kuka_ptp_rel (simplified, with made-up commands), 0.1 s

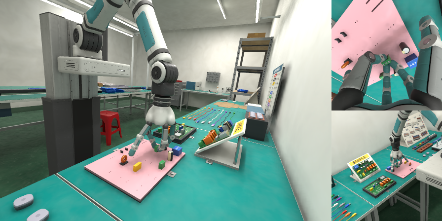R joints 11 54 95 0 31 -10, 601 -101 35, 0 0 -100, 100 -1 0, 11, tips 0 -14 146, 99 -32 140, 8 11 146, -8 11 146, -100 -33 139. Torso joints 781. Base. Camera 850 -522 275, -47 86 -22, 86 50 9

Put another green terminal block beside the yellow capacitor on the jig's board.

PTP_REL {A1 -1.16, A2 -1.60, A3 1.46, A4 0.03, A5 0.15, A6 4.59}
GRIP(0.0)
SET_index({index_x -1.1, index_y 0.1, index_z 0.6})
SET_little({little_x 1.6, little_y 0.7, little_z 0.9})
